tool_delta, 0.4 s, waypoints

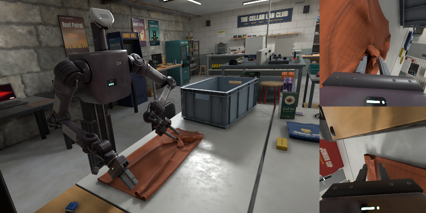R -158 548 676, 65 64 -41, -55 77 34, 32. L 57 536 1096, 76 66 1, 66 -75 -3, 34. Base. Camera 589, -2 30 96, 100 8 0

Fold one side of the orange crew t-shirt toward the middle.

R500514474500500500500 L524498484500500500500 B500500500
